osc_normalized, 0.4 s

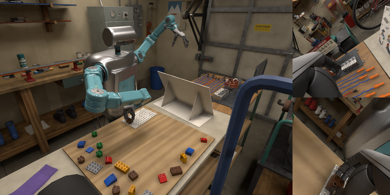R 277 -192 47, -1 -1 -100, -97 23 0, 25, tips 15 27 124, 23 66 126, 6 67 125. L 347 478 407, 0 0 -100, -100 0 0, 96, tips 15 12 123, 21 -106 124, 4 -106 125. Base. Camera 795 -937 657, -42 79 -45, 88 48 1

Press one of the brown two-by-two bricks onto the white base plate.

[0.016, -0.014, -0.015, 0.000, 0.000, 0.000, 0.79, 0.000, 0.000, 0.000, 0.000, 0.000, 0.000, 0.000, 0.000, 0.000, 0.000, 0.000, 0.000, 0.000, 0.000, 0.000, -1.00, 0.000, 0.000, 0.000, 0.000, 0.000, 0.000, 0.000, 0.000, 0.000, 0.000, 0.000, 0.000]
